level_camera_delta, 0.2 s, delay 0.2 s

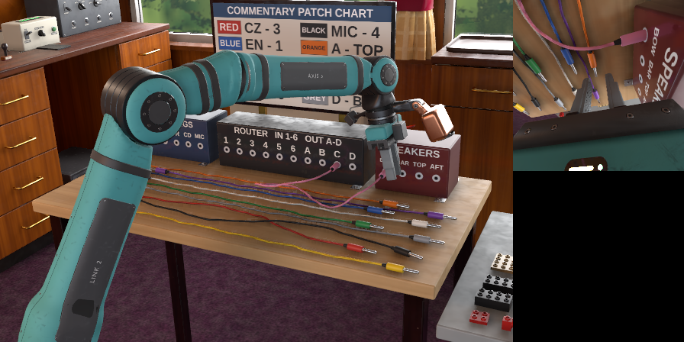R 280 566 1397, 19 97 -11, 49 0 87, 24. Camera 648, -2 36 93, 100 5 0

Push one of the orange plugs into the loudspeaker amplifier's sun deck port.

R491542496500504500497
